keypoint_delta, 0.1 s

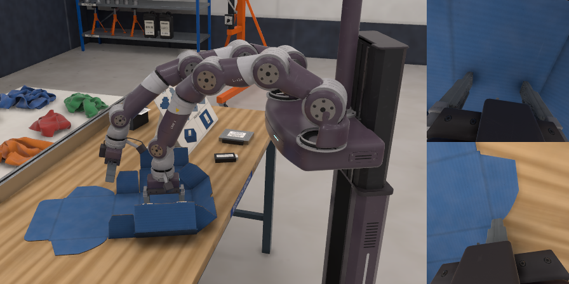R -348 760 1410, -22 97 -2, -10 0 99, 0. L -155 806 1278, 0 100 0, 100 0 9, 93. Base. Camera 821, 0 41 91, 100 1 0

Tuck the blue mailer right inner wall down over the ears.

R501505499495499500495499500 L500501500504500500495501500 B500500500
